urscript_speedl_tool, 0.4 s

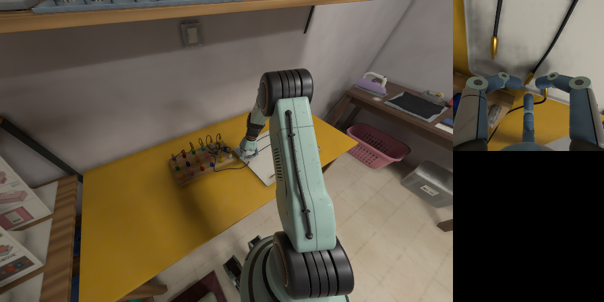R 110 691 557, -10 99 -6, 45 -1 -89, 26, tips 0 -21 132, 18 10 133, -18 11 133. Base. Head -34 49. Camera 713, 0 75 66, 100 0 0

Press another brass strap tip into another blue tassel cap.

speedl(in_tool([0.010, -0.001, 0.005, -0.01, 0.00, -0.02]), a=5)
rq_move(213)
set_thumb([0.000, 0.005, -0.002])
set_index([-0.005, -0.003, -0.003])
set_middle([0.005, -0.002, -0.003])
set_base([0.000, 0.000, 0.000])
set_head([0.00, 0.00])
